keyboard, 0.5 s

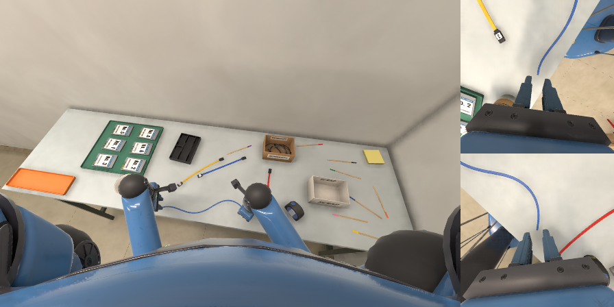R 69 737 179, -4 100 6, 63 -2 78, 24. L -285 736 207, -2 100 6, 11 6 -99, 24. Base. Camera 1596, 0 86 51, 100 0 0

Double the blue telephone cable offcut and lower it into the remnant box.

R> a3 f43 w3 k3 l2 L> d4 f44 w1 k3 l1
